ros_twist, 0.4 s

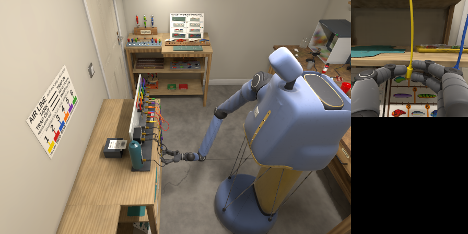R 770 -246 482, 100 0 3, 0 -100 -5, 9, tips 0 -17 160, 15 14 161, -15 14 161. Base. Camera 657 935 2076, -1 -73 -69, -100 1 0

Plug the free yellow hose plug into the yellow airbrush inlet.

twist: {linear: {x: 0.000, y: 0.000, z: 0.000}, angular: {x: 0.00, y: 0.00, z: 0.00}}
gripper: {position: 0.000}
thumb: {thumb_x: 0.000, thumb_y: 0.001, thumb_z: -0.005}
index: {index_x: 0.000, index_y: -0.004, index_z: -0.004}
middle: {middle_x: 0.000, middle_y: -0.003, middle_z: -0.003}
cmd_vel: {linear: {x: 0.000, y: 0.000}, angular: {z: 0.000}}
